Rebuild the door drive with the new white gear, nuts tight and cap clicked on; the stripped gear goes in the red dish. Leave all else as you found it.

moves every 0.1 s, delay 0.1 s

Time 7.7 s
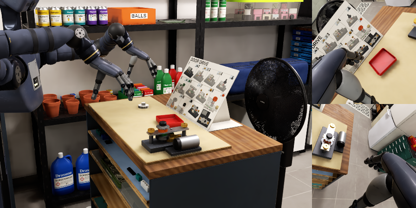C517 R464580540500600500600500507096t515488623i521606624m504606625r487607622l472604602e375536490 L483588652500600500400500493096t515512623i521394624m504394625r487393622l472396602e429567721

hold
R500497500 L500497500
R500490500e500491500 L500490500e500491500
R500482500e500482500 L500482500e500482500
R499478500e500478500 L499478500e500478500
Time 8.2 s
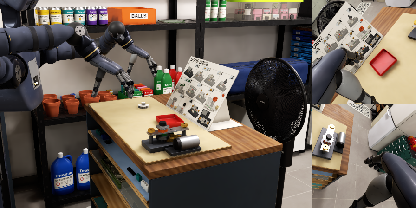C517 R464576540500600500600500507096t515488623i521606624m504606625r487607622l472604602e375532491 L483583651500600500400500493096t515512623i521394624m504394625r487393622l472396602e429563720

R499481500e500480500 L499481500e500480501
R500487500e500486500 L500488500e500486501
hold
hold
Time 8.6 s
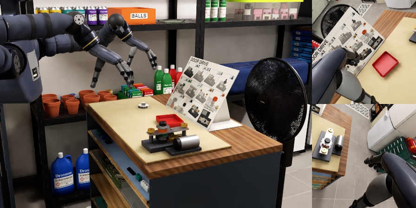C517 R464570540500600500600500507096t515488623i521606624m504606625r487607622l472604602e375526491 L483578651500600500400500493096t515512623i521394624m504394625r487393622l472396602e429557721

hold
hold
hold
B500500498
L500499500 B502500491
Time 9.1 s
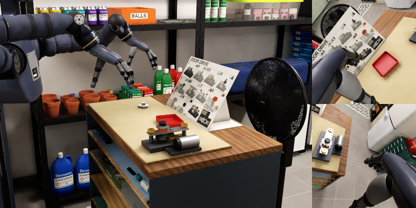C517 R464570540500600500600500507096t515488623i521606624m504606625r487607622l472604602e374526491 L483578651500600500400500493096t515512623i521394624m504394625r487393622l472396602e429557721

B505500479
B507500465
R500501498 L501501498 B509500454
B512499444
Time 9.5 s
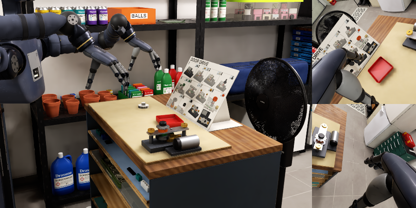C517 R459570530500600500600500497096t515488623i521606624m504606625r487607622l472604602e365526488 L488578638500600500400500503096t515512623i521394624m504394625r487393622l472396602e441557712

B514499436
L500500499 B515499430
B516499426
R499500500 B516499423
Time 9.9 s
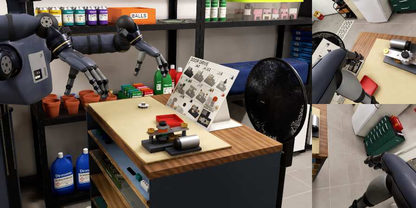C517 R444570508500600500597500477096t515488623i521606624m504606625r487607622l472604602e343526487 L495578608499600500403500523096t515512623i521394624m504394625r487393622l472396602e464557690

B516499423
B516499426
R499499500 B515499431
B513499437
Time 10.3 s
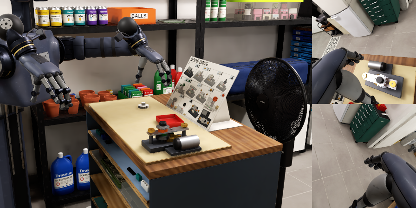C517 R423570488500600500590500456096t515488623i521606624m504606625r487607622l472604602e320527490 L495578574499600500410499544096t515512623i521394624m504394625r487393622l472396602e483557661

B511499445
R500499501 B509499456
B507499467
R501500501 B505500480
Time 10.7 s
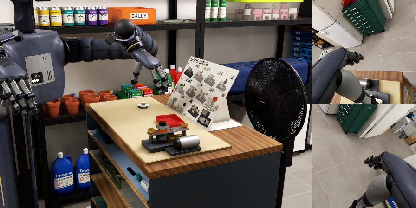C517 R407570478500600500583500444096t515488623i521606624m504606625r487607622l472604602e307526495 L491578554500600500417499556096t515512623i521394624m504394625r487393622l472396602e492557642

L501500502 B502500492
R502499502 L501500503
R501499502
L500499501
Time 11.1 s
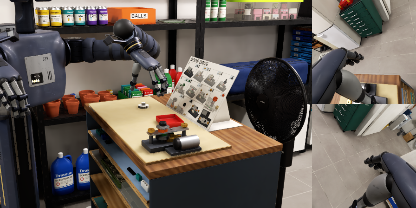C517 R407570478500600500582500443096t515488623i521606624m504606625r487607622l472604602e306526495 L491578553500600500418500557096t515512623i521394624m504394625r487393622l472396602e493557640

hold
hold
hold
hold
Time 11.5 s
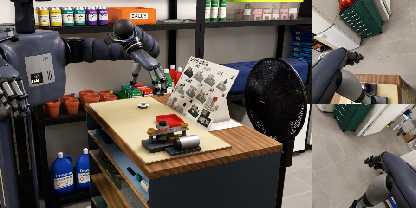C517 R407570478500600500582500443096t515488623i521606624m504606625r487607622l472604602e306526495 L491578552500600500418500557096t515512623i521394624m504394625r487393622l472396602e493557640

hold
Lr500502500
Li501500500m501500500r500520501l501508504
Li502500500r501552487l503537506
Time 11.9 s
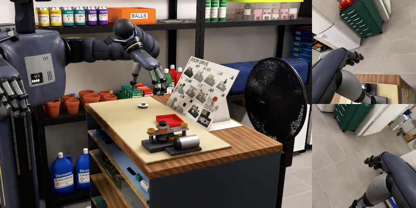C517 R407570478500600500582500443096t515488623i521606624m504606625r487607622l472604602e306526495 L491578552500600500418500557096t515512623i521394624m504394625r488400622l472398603e493557640

Li502500500m502500500r502561457l507561486
Lr502539448l506551460
Lr502512463l504524457
Lr501501489l500503472
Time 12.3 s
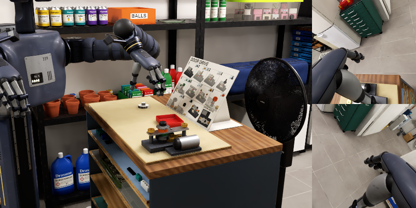C517 R407570478500600500582500443096t515488623i521606624m504606625r487607622l472604602e306526495 L491578552500600500418500557096t515512623i523394624m506394625r490460571l479462571e493557640

Lr500500498l500500492
L501501501t500496501i500507501m500504500r500499497l500499496
L503507507500503500500t500488501i500515501m500512500
L507515514500507500500i501514500m500512500r500500498
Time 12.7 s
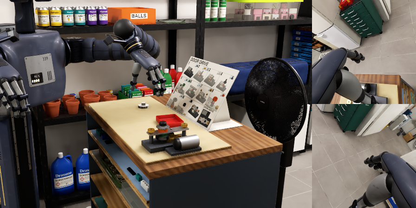C517 R406570478500600500582500443096t515488623i521606624m504606625r487607622l472604602e306526495 L492579553500600500419500559090t515507624i523403626m506399625r490459567l478461560e493558642

L513524524500512500500t500487500i501511500m500512500
L518533533500516500500t500488500i500512500m500512500
L522540540500519500500t500487500i500513500m500512500
L523543542500520500500t500487500i500506500m500512500
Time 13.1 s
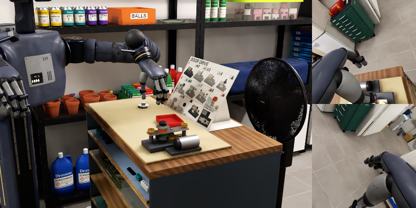C517 R407570478500600500582500443096t515488623i521606624m504606625r487607622l472604602e306526495 L499593566500600501434499575058t515491624i524420625m506416625r490460566l478461560e493567662

L521541540500519500500t500496500i500505500m500505500
L518536535499517500500t500497500m500505500
L514527526499513500500t500502500i500501500m500501500
L510518517500508500500t501485498i499507499m500508498r500500499l500500499
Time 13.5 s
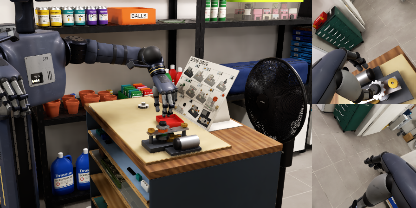C517 R407570478500600500582500443096t515488623i521606624m504606625r487607622l472604602e306526495 L507608581500600500455500589046t515485624i524425625m506423625r490460566l478461560e487572682

L505508508500504500500t500497500i500501500m500502500r500500499l501500500e497497508
Lt500487498i500506499m500507499r500500499l501500499
L500500500t499505501i500497501m500498501r500500501l500500501
hold
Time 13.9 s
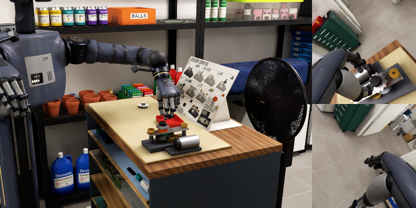C517 R406570478500600500582500443096t515488623i521606624m504606625r487607622l472604602e306526495 L508610583500600500458500591031t515475623i523429625m506429625r490460566l479461559e486572684

L499501500
L497508501501500500500
L495515502m500499500
L496519502
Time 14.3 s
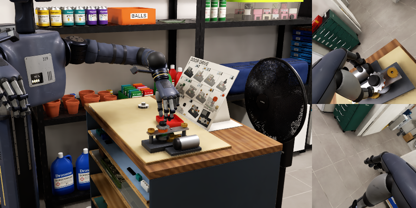C517 R407570478500600500582500443096t515488623i521606624m504606625r487607622l472604602e306526495 L507614584500600501458499591041t515482625i523425626m506425625r490460567l478461560e485573685

L498518501
L499512501
hold
hold
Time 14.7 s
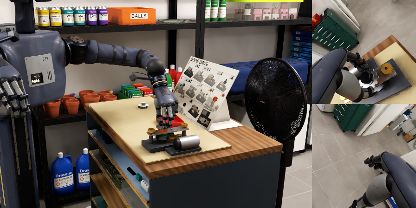C517 R407570478500600500582500443096t515488623i521606624m504606625r487607622l472604602e306526495 L507619584500600501458500591042t515482625i523425626m506425625r490460567l478461560e485574685

Lt500495500i500506500m500504500
Lt500487500i500514500m500512500
Lt500487500i500514500m500512500
Lt500488500i500503499m500512500
Lt501486495i499510496m500503497r500500498l501500498
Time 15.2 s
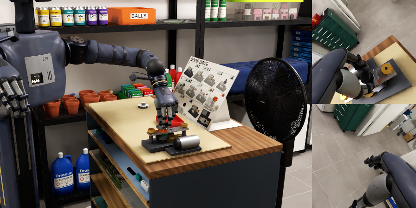C517 R407570478500600500582500443096t515488623i521606624m504606625r487607622l472604602e306526495 L507619584500600500458500591024t515474625i524433627m506435626r490460567l478461560e485574685

Lt503472488i497518493m499509494r500500497
Lt504472488i498514495m499510493r500500497l501500497
Lt504471489i498517495m500513495r500500497
Lr500500497l500500497
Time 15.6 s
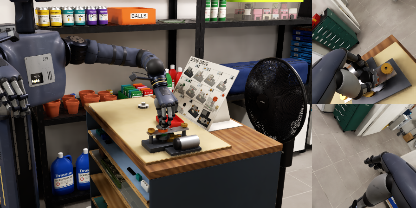C517 R407570478500600500582500443096t515488623i521606624m504606625r487607622l472604602e306526495 L507619584500600500458500591020t514471624i524436625m505436624r490460564l479461557e485574685

Lt505472489r500500497
Lt505469488i496517494m499514494r500500497l500500498
Lm499513494r500500497l501499498
L500497499t505471489i497516495m500512495l501499498
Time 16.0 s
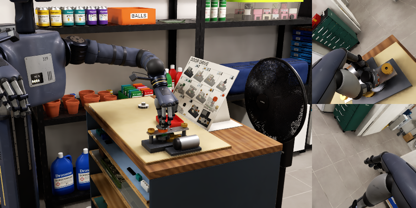C517 R407570478500600500582500443096t515488623i521606624m504606625r487607622l472604602e306526495 L507619584500600500458500591019t514471624i524437626m505436625r490460560l479460554e485574685

L500495500r500499498l500499498
L500493499t505469488i497518494m500513494
L500492499t506465485i496520493m499515493r499499498l500499498
L499491499t506462482i496522491m499517492r499499499l500499499
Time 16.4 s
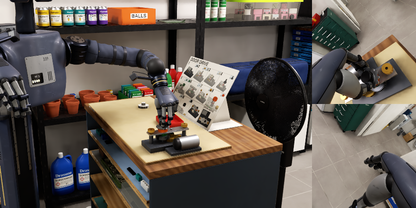C517 R407570478500600500582500443096t515488623i521606624m504606625r487607622l472604602e306526495 L507618584500600501458499591019t514471624i524437626m506437624r490459558l479459552e485574685

L499496500t506461481i496523491
L500500500t505468486i497520492m500510495r500499499l500499499
L501500501t504473489i497519493m501508496
Lr500498499
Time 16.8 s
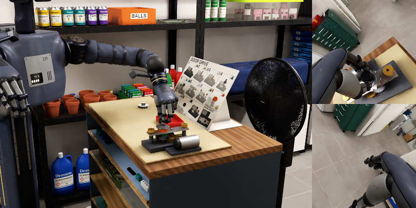C517 R407570478500600500582500443096t515488623i521606624m504606625r487607622l472604602e306526495 L507616584500600500458500591018t514470624i525436626m505438624r490458556l478458551e485574685

hold
L499499500
hold
hold
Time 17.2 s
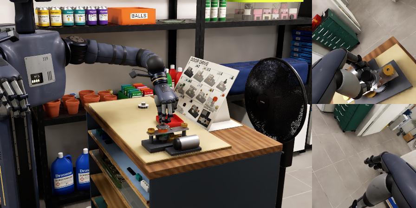C517 R406570478500600500582500443096t515488623i521606624m504606625r487607622l472604602e306526495 L507616584500600501458500591018t514470624i524436626m506438624r490457556l478458550e485574685

hold
L500495500t504477492i497516494m500507497
L500491500t504481494i497515495m500506498
L500493500t503483495i498514496m500505499
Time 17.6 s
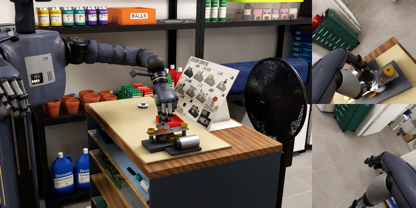C517 R407570478500600500582500443096t515488623i521606624m504606625r487607622l472604602e306526495 L507614584500600500458500591019t515470624i524435626m506437624r490457556l478458550e485573685

Lt503485495i498513496m500504499
Lt502486496i498512496m500503499
Lt502487496
L501500501t502487497m500502499
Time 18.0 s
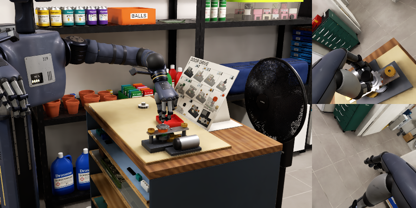C517 R407570478500600500582500443096t515488623i521606624m504606625r487607622l472604602e306526495 L507613584500600500458500591019t515471624i525436626m506437624r490457556l478458550e485573685

L509501504t502487497i497511497
L519502509t502487497
L533504515i498510497
L544506520t502488497
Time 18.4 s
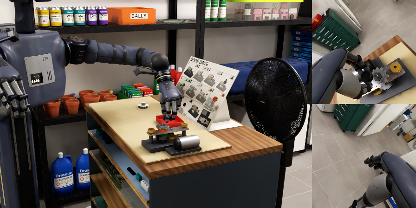C517 R406570478500600500582500443096t515488623i521606624m504606625r487607622l472604602e306526495 L515614587500600501458500591020t515471624i524436626m506437624r490457556l478458550e485573686

L553509524
L557512525t502485496i498512496m500503499
L552519523t502484495
L543525519t503483495i497513496m500504499e502506492
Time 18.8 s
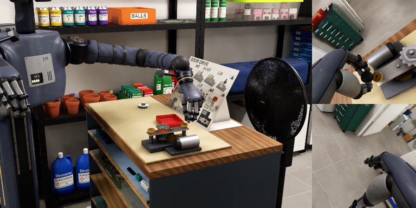C517 R407570478500600500582500443096t515488623i521606624m504606625r487607622l472604602e306526495 L538620598500600500458500591020t514471624i525436626m506437624r490457556l478458550e485574685

L527528512e502507492
L513525506e501506495
L503522502e499507498
L500519500t502489497i498511497m500501500
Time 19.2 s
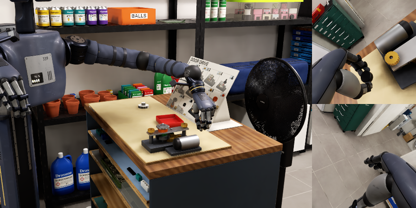C517 R407570478500600500582500443096t515488623i521606624m504606625r487607622l472604602e306526495 L545631601500600500458499591019t515471624i524436626m506437625r490457556l478458550e485577683

L500518500
L500518500
L500516500
L499515500
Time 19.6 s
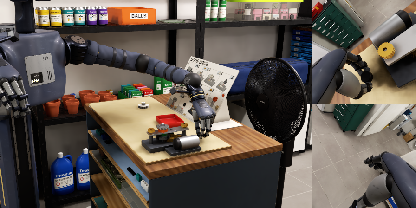C517 R407570478500600500582500443096t515488623i521606624m504606625r487607622l472604602e306526495 L546638601500600500458500591020t515471624i524435626m506437625r490457556l478458550e485580682

L500509500
hold
Lt502486496m501502499
Lt502484496i498511497m501503499
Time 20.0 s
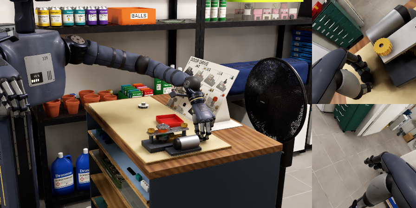C517 R406570478500600500582500443096t515488623i521606624m504606625r487607622l472604602e306526495 L546640601500600500458500591020t515472624i524436626m506437625r490457556l478458550e485581682

L501501500500500500500t503482495i498512496m500504498
hold
Lt503483495
Lm500503499
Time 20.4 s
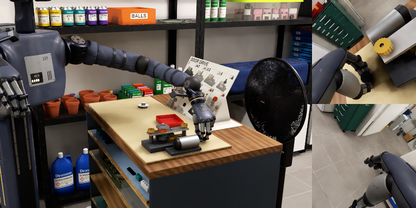C517 R406570478500600500582500443096t515488623i521606624m504606625r487607622l472604602e306526495 L546640601500600500458500591020t514472624i524436626m506437624r490457556l478458550e485581682

L500500500
hold
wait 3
Lt502492498i499506498m500502499
Lt500501500i500499500m500499500
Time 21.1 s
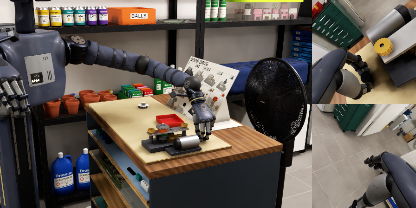C517 R406570478500600500582500443096t515488623i521606624m504606625r487607622l472604602e306526495 L546640601500600500458500591020t514472624i524436626m506437625r490457556l478458550e485581682

Lt500502500i500498500m500498500
Lt500502500i500497500m500497500
Lt500503500i500496500m500496500
Lt500508500i500490500m500492500r500502502l500502502
